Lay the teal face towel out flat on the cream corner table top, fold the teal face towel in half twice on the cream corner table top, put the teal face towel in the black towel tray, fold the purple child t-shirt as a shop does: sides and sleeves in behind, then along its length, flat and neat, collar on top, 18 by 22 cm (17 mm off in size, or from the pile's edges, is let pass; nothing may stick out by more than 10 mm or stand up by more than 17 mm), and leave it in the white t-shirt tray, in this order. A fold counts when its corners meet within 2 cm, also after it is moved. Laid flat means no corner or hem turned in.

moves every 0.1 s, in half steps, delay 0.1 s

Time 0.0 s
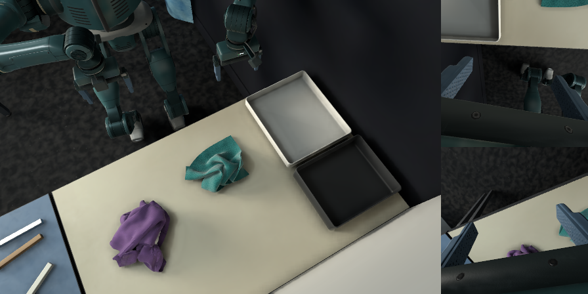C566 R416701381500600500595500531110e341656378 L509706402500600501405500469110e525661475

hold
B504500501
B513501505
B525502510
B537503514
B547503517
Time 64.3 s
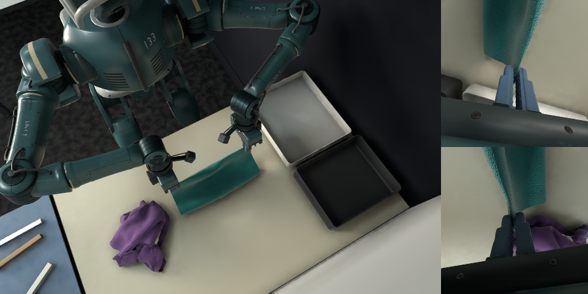C566 R458740322508599485547483413006e383673305 L517740353508599485454517587006e554672423

R486534530 L484534528497500497500
R486536530498500499500 L483534530496500499500
R484534528497498497500e506512499 L484534531e501510511
R482532532 L484534531498500499500e501510506
R482532534 L482532532
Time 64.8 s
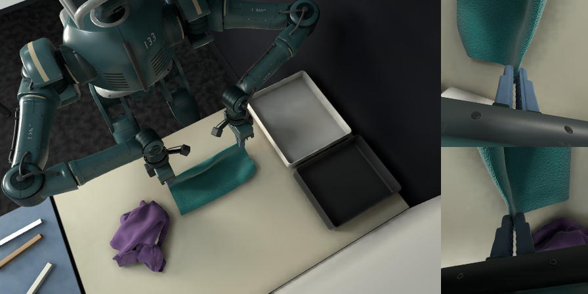C566 R453751331510598481546478414006e384678305 L512751363510598481454522586006e555676427

R482532534 L480530533
R483526533 L482526534
R484520528502500501500 L484522531502500501500
R488514521 L489514522503500503500
R493508512502500501500 L494506511
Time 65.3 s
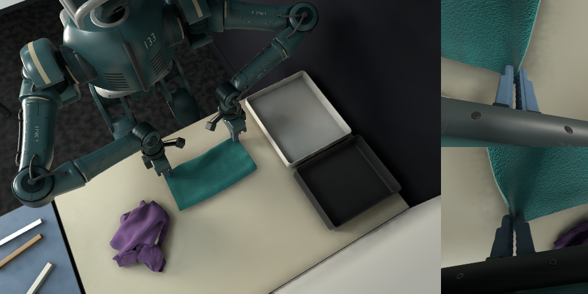C566 R448758340510598481546478414006e386683306 L507759371510598481454522586006e556680428

hold
hold
R500500503502502501508 L499502502503500500508
R499500504504502501520 L499502504504500501520
R498498506506500502500 L498498506506500502500
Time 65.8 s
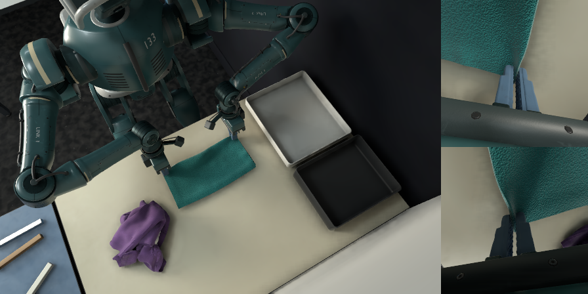C566 R447759342509598482546480414011e386684306 L506760373510598482454520586009e555681428

R496496507507500504514 L496494507507500504516
R496490507507500504500 L496492507509500505500
R495484506506500502504 L496486507511500506504
R497476503503500503500 L498476506512500507500
R500472500503498503500 L499470502511500506500
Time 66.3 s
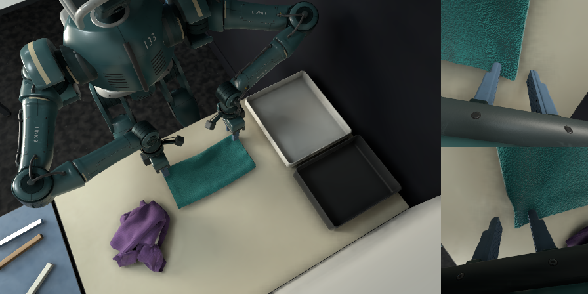C566 R446757343507599488546486412038e385683305 L506758375506599490453511588038e555679428

R502476501503492503500 L502476494507506504500
R503482500500486503500 L505482488504516501500
R507480498497478503500 L510480482504524501500
R508476499497470503504e509474502 L512476479504530501504
R508476499497468503500 L512476476503532500500
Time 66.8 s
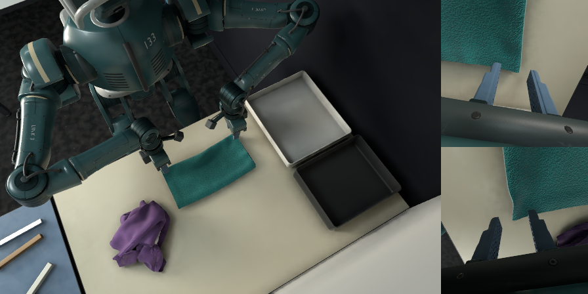C566 R447751343506599489553488416038e385679305 L506752374502600496460504592038e555676427

R508480499499468504500 L512478476503532500500
R510484500499466504500 L509484476504534501500
R510490503497468503500 L509490476504534501500
R510494503497468503500 L510494475503534503500
R510496503499468504500 L510496475503532503500e497490485
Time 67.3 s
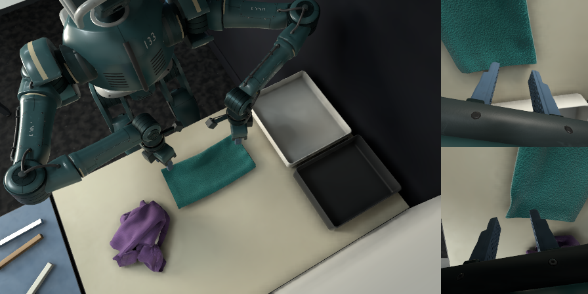C566 R449746344506599489579489439042e388674306 L509746366500600500494500600042e555673424

R509498505499466504500 L509496476503532503500
R509498505497466503500 L506496477503534503500
R510496503497468503500 L506498477503534503500
R512498505499468504500 L505500475503532503503
R512498507499468504500e517490504 L503498474503532503500
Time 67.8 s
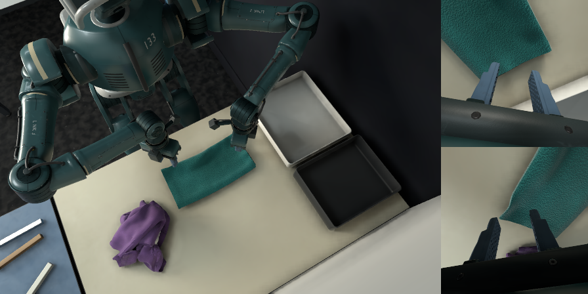C566 R452745345506599489594491468042e391673306 L512745360498600504526497597042e553672418

R512498507499468502500e515490504 L502498473503534503500
R515500507499468502500 L502500473502532504500
R516500508497468503500 L500500472502532504500
R518498510497468503500 L497498472502532504500
R521498509499466504500 L494498469502532504500
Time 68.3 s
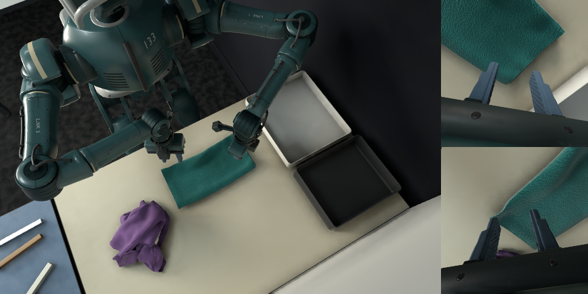C566 R456745347506599489600494498042e396671308 L512745352496600507554496584045e551672411

R525500510499468504500 L491500467500534503500
R530500514497468503500 L487500463499534504500
R539502519497468503500 L469502456501530506500e474496447
R548504524497472503500 L450504448500528503500e464496434
R554504526499476502500 L436504442499526502500
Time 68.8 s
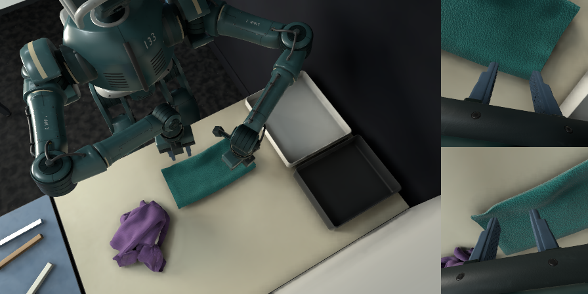C566 R464744350506599489596498529042e404671310 L508745342494599510578498563045e547673400

R554504526499478502500 L435504444500522503500
R545504521499484502500 L448504457500516503500
R531502516500490500500 L463502469499510502500
R516500508 L480500483
R503500503500498500500
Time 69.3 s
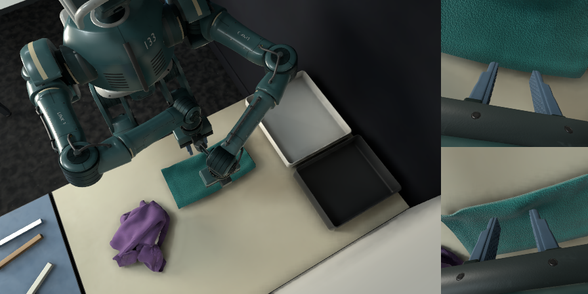C566 R477746356506599489589500546042e417673316 L493746329495599511588499548045e536675385

hold
hold
R501514498502500501500 L502514501
R503528497 L502530501498500499500
R502544494504500501500 L502548501496500499500e502514501
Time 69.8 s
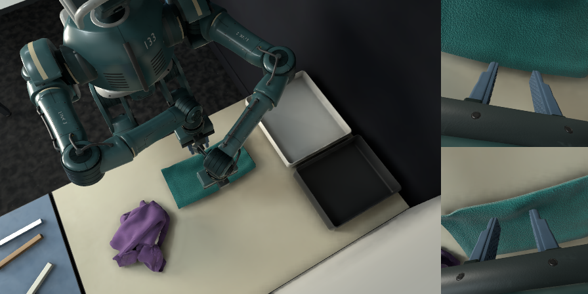C566 R477746357506599489588500547042e418673316 L492746328495599511588500547045e535676384

R502552494504500501500 L502554501
R502548494 L502548501496502499500
R503534497502500501500 L500536500
R501518498 L500518500
L500506500
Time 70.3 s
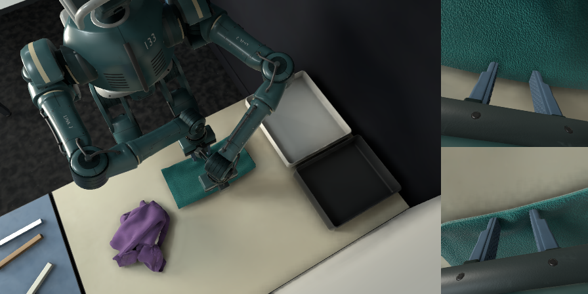C566 R478758355504600492588500547042e418681317 L492759329496600508588500547045e535681384

L500500500500500500497
L500500500500500500508
hold
hold
hold
R500504500 L500502500
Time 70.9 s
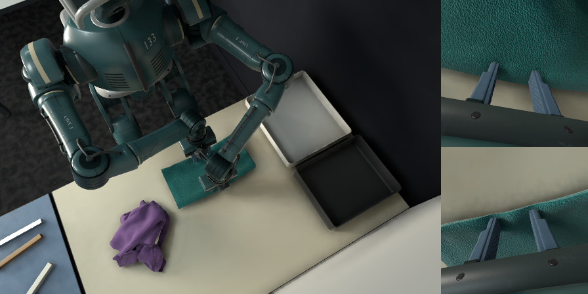C566 R478759355504600492588500547042e418681317 L492760329496600508588500547043e535681384

R500506500 L500506500
R500506500 L499508502
R500506500 L499508502
R500508500 L500508500
L502508501
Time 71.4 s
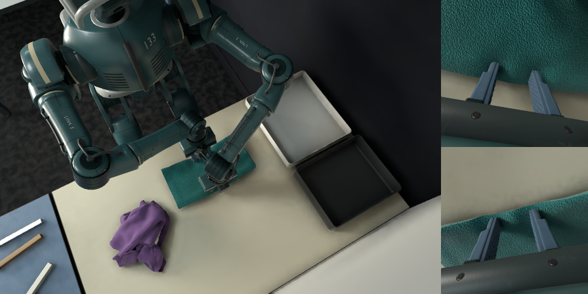C566 R478760355504600492588500547042e418682317 L492761329496600507588500547042e535682384

R501504498
R501506498
hold
R500506500500500500496 L499508502500500500495
hold
hold
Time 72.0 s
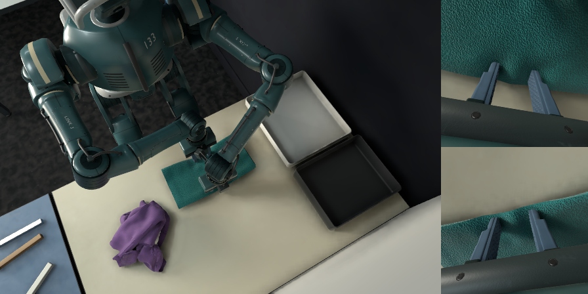C566 R478761355504600492588500547038e418682317 L492761329496600507588501547038e535682384

L502508501
R500506497500500500494 L502508501503500500494
hold
R498506499502500501494 L500508503500500500494
hold
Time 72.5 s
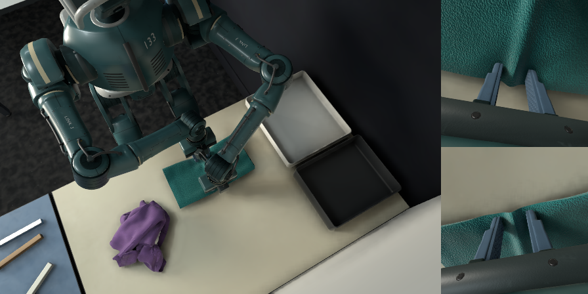C566 R478761355504600492588500547029e418682317 L492761329496600508588500547029e535682383

R500508500500500500495 L502508501500500500494
hold
R498506499500500500493 L502508501502500501494
hold
R500508500502500501494 L500508503500500500494
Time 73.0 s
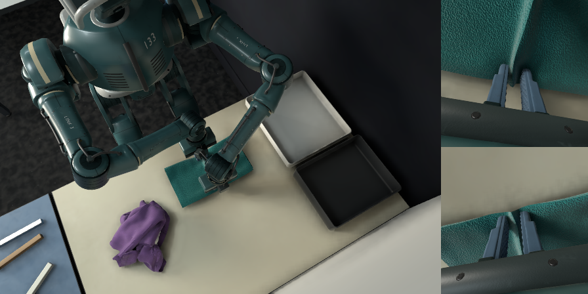C566 R478761355505600492588499547018e418682317 L492761329496600507588501547018e535682384

hold
R500506500500500500494 L502508501503500500494
hold
R498506499500500500495 L500508500500500500494
R500508500502500501495 L500508500500498500494
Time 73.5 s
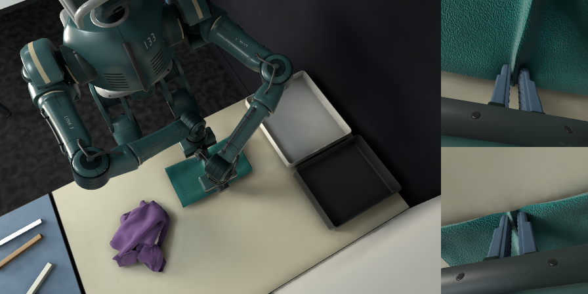C566 R478761355505600492589499546009e418682317 L492761329496600508589500546011e535682383

R500508500 L502508501500498500495
L500510503500500500495
R500506500 L502508501500500500495
hold
L500508500502500501500
hold
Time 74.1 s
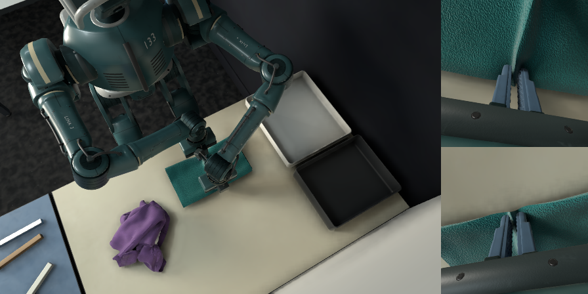C566 R478761355504600493589500546008e418682317 L492761329496600507588500547010e535682384

hold
R500494500500498500500 L502496501
R500480500 L500482500
R499460502 L500462500
R499446502499500502500 L500446500
